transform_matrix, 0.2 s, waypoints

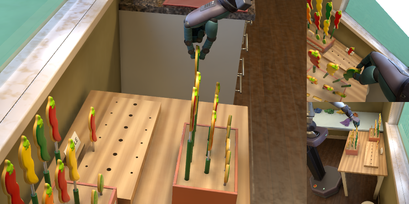R 462 261 378, 1 1 -100, 98 19 1, 0, tips 16 37 125, 16 57 126, 7 44 67, -10 41 59, -21 40 54. Base. Camera 250 1181 863, 28 -78 -56, -94 -34 2
matrix: -0.187 0.982 0.006 0.462 0.982 0.186 0.008 0.261 0.007 0.008 -1.000 0.378; gripper: 0.000; thumb: 0.016 0.037 0.125; index: 0.016 0.057 0.126; middle: 0.007 0.044 0.067; ring: -0.010 0.041 0.059; little: -0.021 0.040 0.054
base: 0.000 0.000 0.000

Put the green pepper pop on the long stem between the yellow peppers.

matrix: -0.186 0.983 0.006 0.462 0.983 0.186 0.009 0.261 0.007 0.007 -1.000 0.372; thumb: 0.017 0.045 0.123; index: 0.017 0.049 0.124
